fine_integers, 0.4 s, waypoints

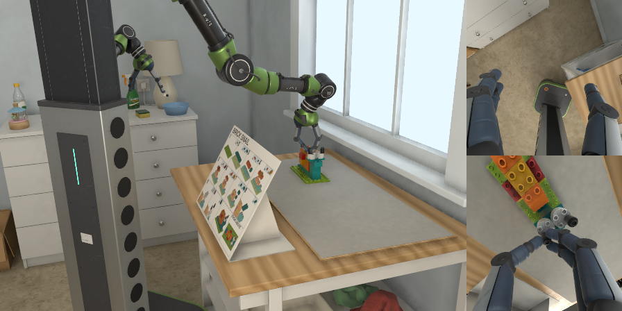R 459 -517 141, 1 -11 -99, 13 -99 11, 4, tips 0 -10 144, 12 11 146, -12 10 146. L 475 220 331, 19 10 -98, 19 -98 -6, 126, tips 0 75 145, 12 -74 147, -12 -74 147. Base. Camera -1098 -1011 634, 84 44 -30, 45 -89 -4
45933,-51722,14072,30255,1913,76,359,0,-1031,14418,1151,1086,14601,-1152,990,14600,47522,22032,33083,-30348,-2810,-3007,12610,0,7515,14545,1151,-7409,14653,-1152,-7410,14652,0,0,0

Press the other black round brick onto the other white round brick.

45938,-51732,13874,30318,-591,-93,0,0,236,13835,1151,103,14202,-1151,-302,14081,47527,22010,33091,-30352,-2810,-2994,12610,0,7519,14542,1152,-7410,14652,-1152,-7410,14652,-1,-6,2
